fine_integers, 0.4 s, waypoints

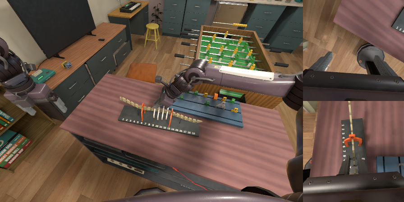R 541 -79 153, 18 50 -85, 94 -33 0, 17. L 472 367 266, 0 0 -100, 0 -100 0, 110. Base. Head -7 50. Camera 133 -8 675, 64 -7 -77, -11 -99 0
54133,-7855,15309,-22376,-15913,-6444,1704,47170,36685,26565,31408,8,-33,11000,0,0,0,-1136,8691

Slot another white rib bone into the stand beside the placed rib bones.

54123,-7820,14052,-22393,-15917,-6404,5,47187,36696,26546,31417,9,-20,11000,10,14,2,-1136,8691
